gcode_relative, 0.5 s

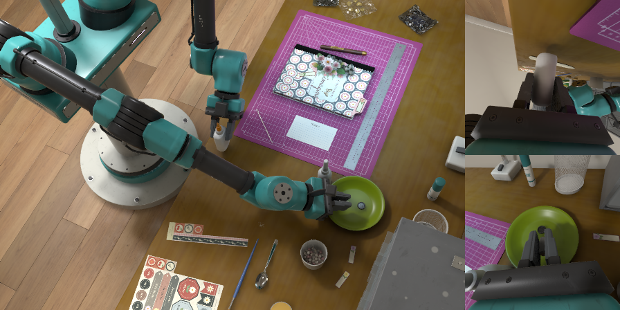R 989 -26 54, 71 53 -45, 59 -81 -2, 11. L 611 -37 71, 26 -72 -64, 94 33 0, 31. Camera 1174 -530 1349, -35 32 -88, 81 58 -11

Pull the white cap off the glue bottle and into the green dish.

T1 G91 G1 X1.9 Y2.6 Z-22.6 A0.0 B0.1 C-0.8 S26.3
T2 G91 G1 X0.0 Y-0.1 Z0.0 A0.0 B0.0 C0.0 S26.5
